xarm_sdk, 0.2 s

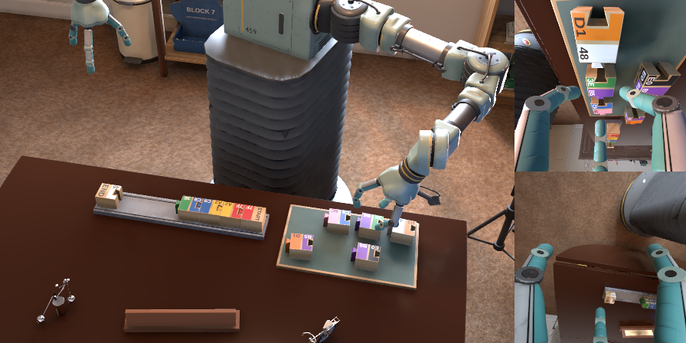R 411 -320 268, 0 0 -100, 0 100 0, 142, tips 0 -82 147, 71 41 147, -71 41 147. L 389 471 81, 11 -39 -91, 70 68 -21, 66, tips 0 41 146, 35 -21 147, -35 -20 147. Base. Camera 1451 795 1238, -62 -37 -69, -52 85 0
right.set_servo_cartesian([411.4, -319.8, 267.8, 180.0, -0.1, -180.0])
right.set_gripper_position(850)
right.move_thumb(0.0, -81.8, 146.7)
right.move_index(70.7, 40.8, 146.7)
right.move_middle(-70.7, 40.8, 146.7)
left.set_servo_cartesian([389.4, 471.4, 81.3, -167.1, 20.5, 139.0])
left.set_gripper_position(393)
left.move_thumb(0.0, 40.8, 146.4)
left.move_index(35.4, -20.7, 146.6)
left.move_middle(-35.4, -20.1, 146.5)
base.move(0.0, 0.0, 0.0)

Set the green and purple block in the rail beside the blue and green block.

right.set_servo_cartesian([411.2, -319.9, 267.8, 179.9, -0.1, -180.0])
left.set_servo_cartesian([390.2, 470.6, 77.6, -167.1, 20.6, 139.0])
left.set_gripper_position(396)
left.move_thumb(0.0, 41.2, 146.4)
left.move_index(36.2, -20.6, 146.6)
left.move_middle(-35.7, -20.3, 146.3)
